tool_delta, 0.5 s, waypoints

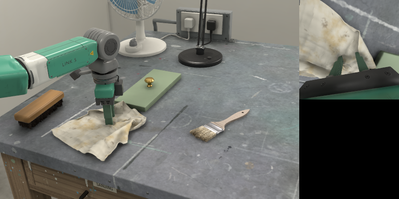R -141 549 925, 0 100 3, 1 -3 100, 38. Base. Camera 563, -2 47 88, 100 5 0

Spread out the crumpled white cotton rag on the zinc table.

R489500501499501471572 B500500500
